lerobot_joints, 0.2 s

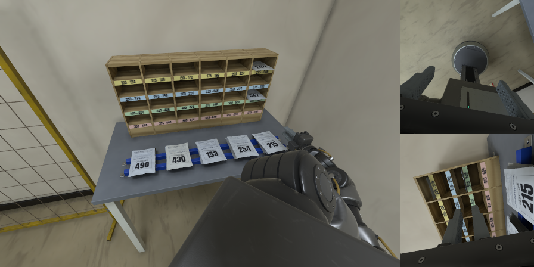R joints -43 12 81 103 -24 7 136, 96 -792 928, 71 -70 0, 0 0 -100, 17. L joints 162 20 -100 114 -72 68 -171, 300 119 1289, 0 0 -100, 0 -100 0, 110. Torso joints 693. Base. Head -57 39. Camera 97 -72 1400, 43 -65 -63, -83 -55 0
{"right_j1.pos": -43.2, "right_j2.pos": 11.7, "right_j3.pos": 81.2, "right_j4.pos": 103.4, "right_j5.pos": -23.5, "right_j6.pos": 7.4, "right_j7.pos": 136.4, "right_grip.pos": 16, "left_j1.pos": 162.0, "left_j2.pos": 20.2, "left_j3.pos": -99.8, "left_j4.pos": 113.9, "left_j5.pos": -72.2, "left_j6.pos": 67.8, "left_j7.pos": -170.7, "left_grip.pos": 100, "t1.pos": 693.1, "forward.pos": 0.0, "left.pos": 0.0, "turn_left.pos": 0.0, "pan.pos": -56.5, "tilt.pos": 38.9}

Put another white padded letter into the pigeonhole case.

{"right_j1.pos": -43.5, "right_j2.pos": 7.1, "right_j3.pos": 80.6, "right_j4.pos": 102.8, "right_j5.pos": -23.5, "right_j6.pos": 12.0, "right_j7.pos": 133.9, "right_grip.pos": 16, "left_j1.pos": 162.0, "left_j2.pos": 20.1, "left_j3.pos": -99.8, "left_j4.pos": 113.9, "left_j5.pos": -72.2, "left_j6.pos": 67.8, "left_j7.pos": -170.7, "left_grip.pos": 100, "t1.pos": 693.1, "forward.pos": 0.0, "left.pos": 0.0, "turn_left.pos": 0.0, "pan.pos": -56.5, "tilt.pos": 38.9}
